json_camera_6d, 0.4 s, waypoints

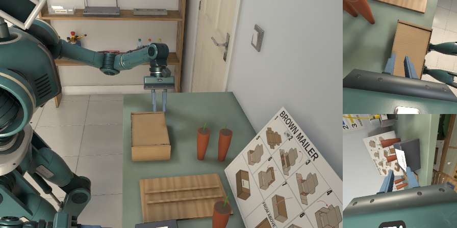R -154 291 723, 92 17 35, -33 82 47, 33. L -44 -20 1151, 1 99 15, -99 3 -13, 24. Base. Camera 1609, 5 -83 -55
{"right": {"position": [-0.154, 0.291, 0.723], "rotation": [0.203, 0.546, -0.813, -0.331, 0.820, 0.468], "gripper": 0.033}, "left": {"position": [-0.044, -0.020, 1.151], "rotation": [0.132, 0.144, -0.981, -0.991, 0.032, -0.129], "gripper": 0.024}, "base": [0.000, 0.000, 0.000]}

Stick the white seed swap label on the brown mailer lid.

{"right": {"position": [-0.136, 0.315, 0.737], "rotation": [0.202, 0.546, -0.813, -0.233, 0.833, 0.502], "gripper": 0.033}, "left": {"position": [-0.045, -0.020, 1.150], "rotation": [0.132, 0.144, -0.981, -0.991, 0.031, -0.129], "gripper": 0.024}, "base": [0.000, 0.000, 0.000]}
